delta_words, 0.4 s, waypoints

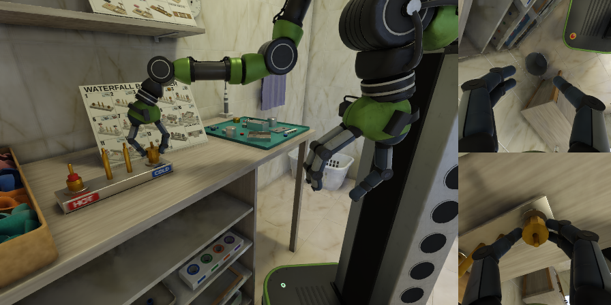R -247 235 641, 3 100 2, 88 -4 47, 36, tips 0 -27 145, 12 26 146, -12 26 146. L 169 181 309, -37 93 -1, 93 38 4, 60, tips 0 39 145, 12 -38 146, -12 -38 146. Base. Camera 314, -1 36 93, 100 2 0

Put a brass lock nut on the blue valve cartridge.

R right 1 down 1 ccw 49 open 20t500489500i500508500m500509500 L right 0 open 1t500500500i500499500m500499500 B500500500
